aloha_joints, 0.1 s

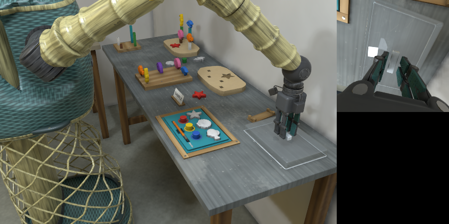R joints 127 25 6 83 -29 -47 84, 839 -433 838, 0 0 -100, 99 16 0, 32. Torso joints 572. Base. Camera 262 -1276 1497, 16 84 -52, 98 -21 -4
[2.224, 0.438, 0.110, 1.448, -0.498, -0.812, 1.474, 0.29, 0.572, 0.000, 0.000, 0.000]

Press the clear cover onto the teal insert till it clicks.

[2.213, 0.436, 0.109, 1.447, -0.497, -0.800, 1.473, 0.29, 0.572, 0.000, 0.000, 0.000]
